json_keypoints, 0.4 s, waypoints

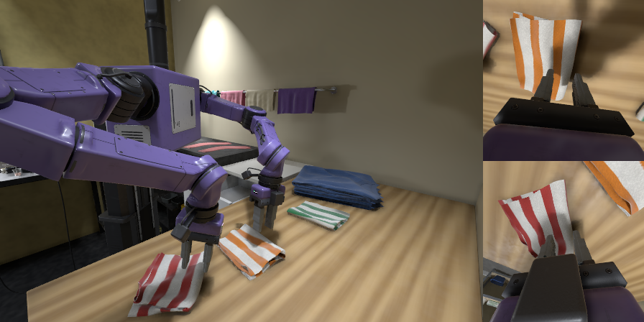R 282 -316 875, -14 -1 -99, 99 9 -14, 38. L 426 -140 880, -10 -10 -99, 69 71 -14, 38. Base. Camera 450 -720 1230, -15 95 -26, 99 16 1
{"right": {"points": [298.7, -314.6, 993.6, 253.9, -318.7, 878.7, 310.9, -313.7, 870.8]}, "left": {"points": [437.0, -128.1, 998.8, 445.5, -119.6, 876.0, 405.5, -160.6, 884.0]}, "base": [0.0, 0.0, 0.000]}

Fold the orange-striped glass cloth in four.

{"right": {"points": [299.0, -314.6, 953.3, 254.2, -318.7, 838.4, 311.2, -313.7, 830.5]}, "left": {"points": [438.5, -127.4, 952.0, 447.0, -118.9, 829.1, 407.0, -159.9, 837.1]}}
